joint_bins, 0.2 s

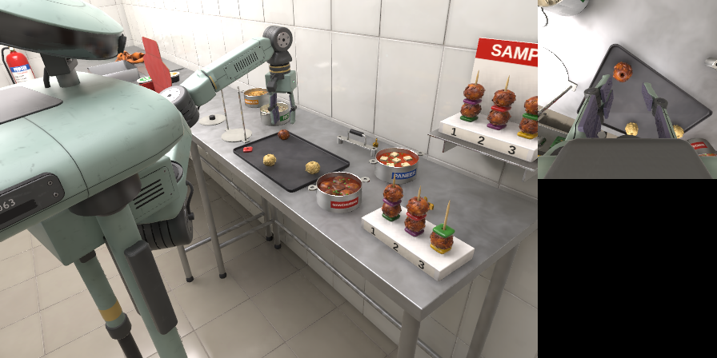R joints -49 107 78 66 79 108 143, 809 146 87, 0 0 -100, 29 -96 0, 48. Torso joints 589. Base. Camera -48 -569 536, 62 59 -52, 64 -76 -10

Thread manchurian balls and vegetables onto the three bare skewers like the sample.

128 124 131 125 132 125 132 101 128 128 128 128
